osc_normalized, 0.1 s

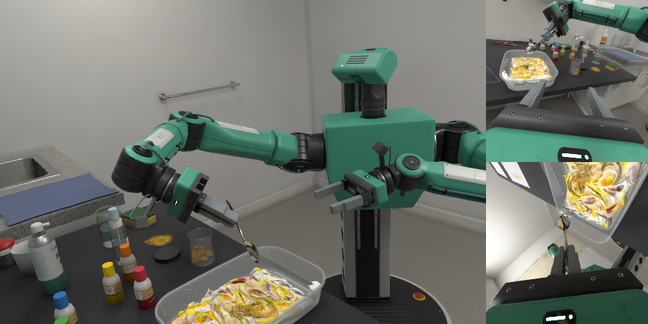R 645 -385 166, 1 84 -54, -46 -48 -75, 7. L 476 -188 121, 32 -93 -16, -95 -33 0, 80. Camera 1289 -248 480, -94 -15 -29, -12 99 -10

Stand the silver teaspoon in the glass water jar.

[-0.050, -0.086, 0.088, -0.028, 0.041, -0.070, 1.00, 0.000, 0.000, 0.000, 0.000, 0.000, 0.000, -0.46]
